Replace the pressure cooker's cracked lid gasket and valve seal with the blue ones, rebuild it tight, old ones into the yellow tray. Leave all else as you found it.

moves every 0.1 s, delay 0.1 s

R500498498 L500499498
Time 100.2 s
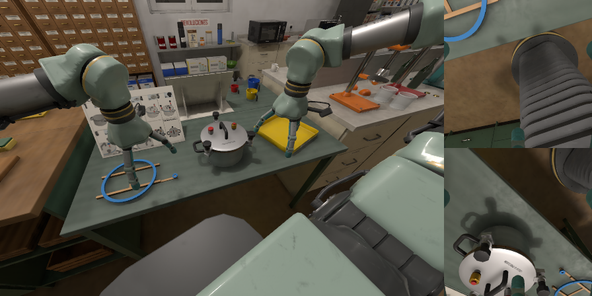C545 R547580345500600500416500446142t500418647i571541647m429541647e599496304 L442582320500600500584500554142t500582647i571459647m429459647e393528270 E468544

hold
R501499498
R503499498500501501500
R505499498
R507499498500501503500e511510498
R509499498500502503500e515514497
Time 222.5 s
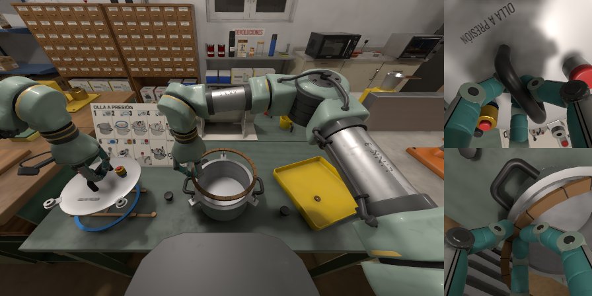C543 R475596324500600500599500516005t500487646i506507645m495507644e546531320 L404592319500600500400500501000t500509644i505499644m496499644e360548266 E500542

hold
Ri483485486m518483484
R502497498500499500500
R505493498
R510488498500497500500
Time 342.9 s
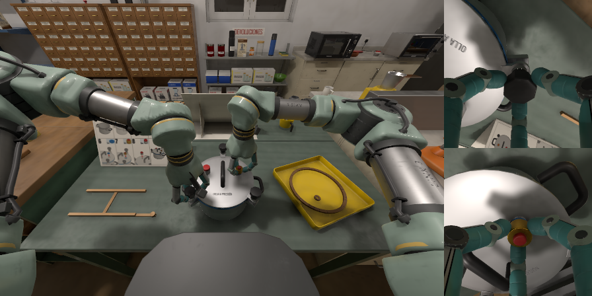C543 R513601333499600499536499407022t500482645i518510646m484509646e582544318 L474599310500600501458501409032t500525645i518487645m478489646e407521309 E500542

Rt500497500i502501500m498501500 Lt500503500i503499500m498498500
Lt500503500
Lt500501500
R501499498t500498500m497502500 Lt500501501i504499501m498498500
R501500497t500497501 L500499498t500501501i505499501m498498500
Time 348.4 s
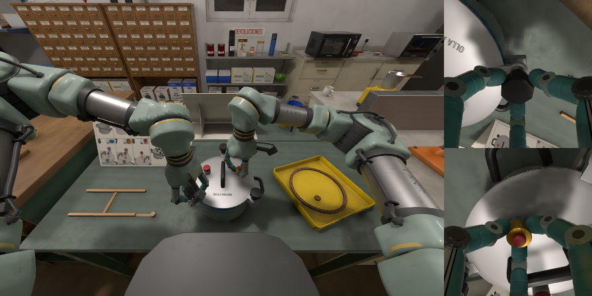C543 R513602333500600499424499435018t500483646i517507646m488509646e581553318 L474599309500600501458501409029t500521646i519489646m480488646e406521308 E500542

R501498497500505500500
R501498497500505500500t501524486i468488478m524481480
R500498497500505500500
R500498497500505500500
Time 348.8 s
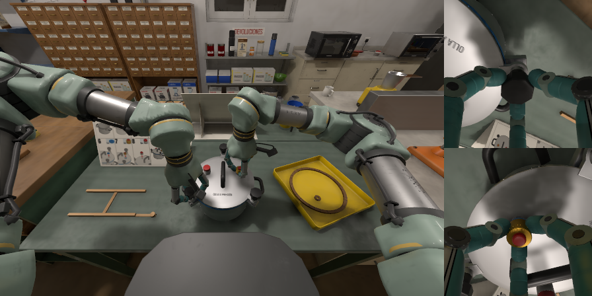C543 R513602333500600500421499438018t500483646i517507646m488508646e581553318 L474599309500600501457501409028t500521646i519489646m480488646e406521308 E500542

R500498497499506500500
R500499498500500500500
hold
hold
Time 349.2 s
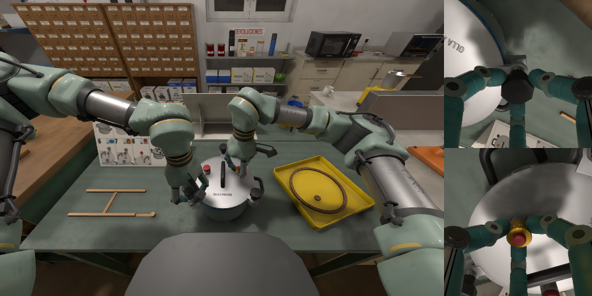C543 R513602333500600500419499441018t500483646i518508646m488508646e581554318 L474599309500600501457501409028t500521646i519489646m480488646e406521308 E500542

Rt501524486i467489478m524481481
hold
Lt500478488i469515480m530518480
L500499498500501500500t500472483i464519472m536522472
Rt501524486m524483481 L500499498500503500500i463519471m536522471
Rt501524486 L500499498500507500500
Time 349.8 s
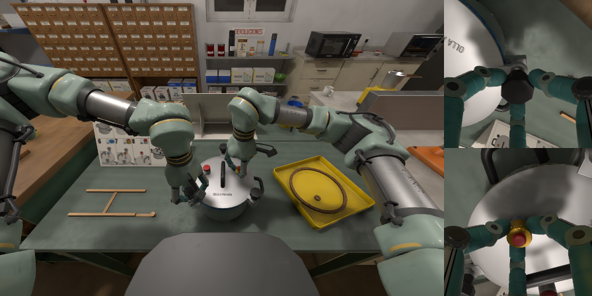C543 R513602333500600500420500440018t500483646i517508646m487507646e581554318 L474599309500600501457501410028t500521645i519489646m480488646e406521308 E500542

Rt501524486 L500498499500511500500i464519472m536522472
R500498498t501524487 L500498499500514500500t500478489i470516480m531518480
Rt501524487 L500498499500515500500m531517480
Rt501524487 L500498499500515500500t500475486i469519477m536518475
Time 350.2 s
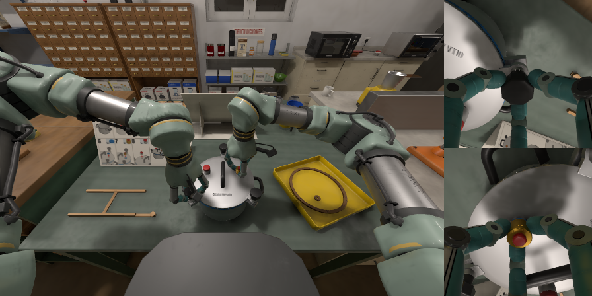C543 R513602333500600500420500440017t500483646i517508646m487507646e581554318 L474599309500600501446501416028t500521645i517487645m478490646e406521308 E500542

Rt502523487 L500499499500515500500t500472483i467522473m540518470
Rt502523487 L500499499500515500500i468523473m542517470
Rt502523487 L500499499500515500500i469524473m542515471
Rt502523487 L500498499500513500500i470525474
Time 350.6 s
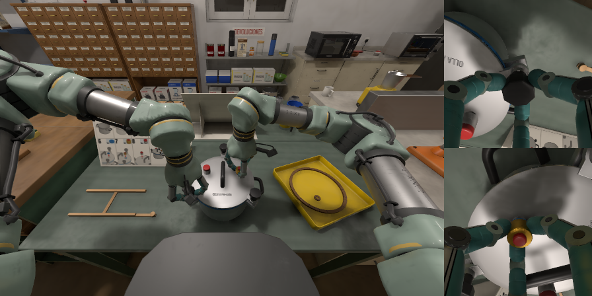C543 R513602333500600500420500440017t500484646i517509646m487507646e581554319 L474599309500600501433501426028t500521645i514485645m476492646e407520308 E500542

Rt502523487m525484482 L500498499500511500500i472527474m543513471
Rt502523487 L500498499500508500500
Rt502523487 L500498499500507500500i474529474m545510470
Rt502523487 L500498499500506499500
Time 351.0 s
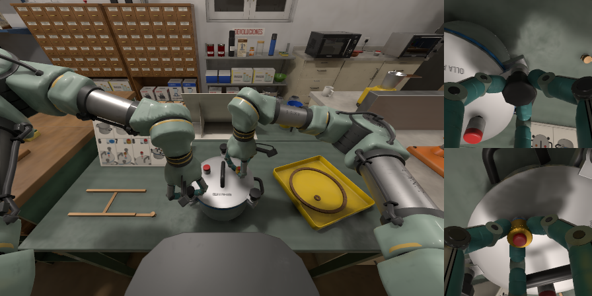C543 R513602333500600500420500440017t500484646i517509646m487507646e581554319 L474599309500600501425500434028t500520645i513484645m475494646e407520308 E500542

Rt502523487 L500498499500506499500t499472483i475530474m546508470
Rt502523487i467488477 L501498499500506499500
R500499499500500500500t502523487 L500499499500499500500t499472484i475532474m547507470
Rt502523487m525484482
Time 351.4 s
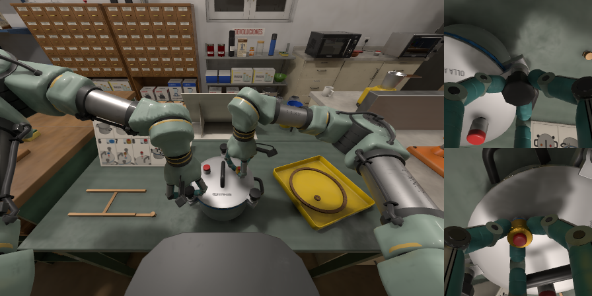C543 R513602333500600500420500440017t500484646i517509646m487507646e581554319 L474599309500600501422501437028t500520645i513484645m475494646e407520308 E500542

Rt502523487m525485482 Lt499472483i476533473m547506469
Rt502523487 L500499498500501500500t499472483i475533473
Rt502523487 Lt499472484i475534473m547506469
Rt501515492i477490487m517489489 Lt499481490i482524484m536510479
R500499499500499500500t500504499i494498498m504497498 L501499498500500500500t500495498i495506497m509501497
